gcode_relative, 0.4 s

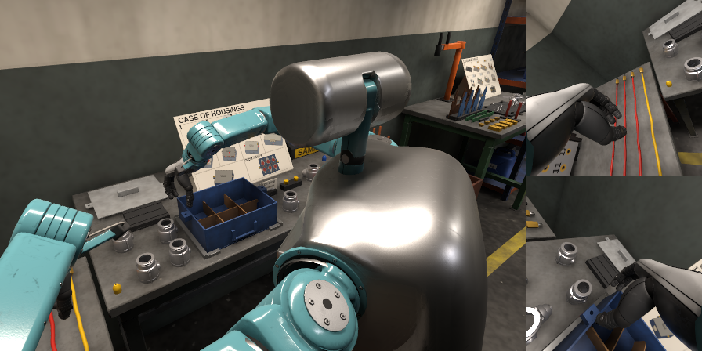R 563 -118 981, 0 3 -100, 97 -23 0, 58, tips 15 10 125, 21 83 126, 4 83 125. L 472 299 1033, 0 0 -100, -100 0 0, 15, tips 15 -31 124, 21 -62 125, 4 -62 125. Base. Camera 15 480 1463, 39 -80 -47, -90 -44 0

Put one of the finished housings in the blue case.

T1 G91 G1 X11.5 Y17.6 Z-0.3 A-0.6 B0.1 C-16.3 S58.8
T2 G91 G1 X0.0 Y0.0 Z0.0 A0.0 B0.0 C0.0 S15.8
